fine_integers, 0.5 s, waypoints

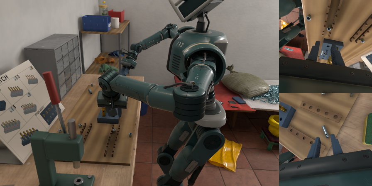R 425 -264 82, 41 47 -78, 63 -77 -13, 29. L 386 256 120, 0 -45 -89, 100 -2 1, 32. Base. Camera 252 1066 598, 4 -90 -42, -100 -5 3
42504,-26385,8230,-25495,-8518,-8091,2873,38591,25577,11958,19765,19415,-4644,3166,0,0,0

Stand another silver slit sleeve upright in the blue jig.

43986,-24214,6344,-23662,-10803,-10436,2873,37153,33449,13353,22330,22063,-114,3166,3,4,1
